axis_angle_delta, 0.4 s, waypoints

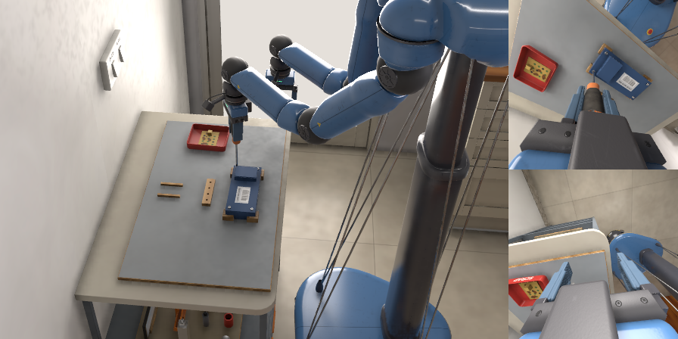R 312 -453 101, 0 0 -100, -100 8 0, 86. L 448 -187 188, 0 0 -100, -31 95 0, 33. Base. Camera 376 1392 1468, 1 -74 -67, -100 -1 0

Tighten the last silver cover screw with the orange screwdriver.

right position: 0.0 0.0 0.0; rotation: 0.34 0.29 -0.89 0.4
left position: 0.0 0.2 0.5; rotation: 0.00 0.00 1.00 35.3; gripper: 0.0
base: -0.1 0.1 0.0
